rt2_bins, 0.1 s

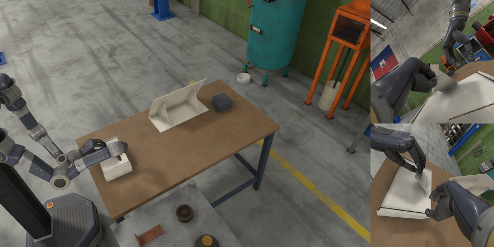R 564 -146 946, 1 7 -100, 15 99 7, 30, tips 15 25 125, 21 69 126, 4 70 126, -12 70 122, -27 72 109. L 490 -50 949, 85 14 -50, -49 -8 -87, 0, tips 15 -41 124, 21 -52 125, 4 -53 125, -12 -49 121, -28 -49 110. Base. Camera 616 -1258 2186, 22 68 -69, 94 -34 -4

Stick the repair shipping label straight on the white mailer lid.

0 126 145 124 128 128 128 176 128 128 128 128 128 128 128 128 128 128 128 128 128 128 128 124 127 121 128 128 128 255 128 128 128 128 128 128 128 128 128 128 128 128 128 128 128 128 128 128
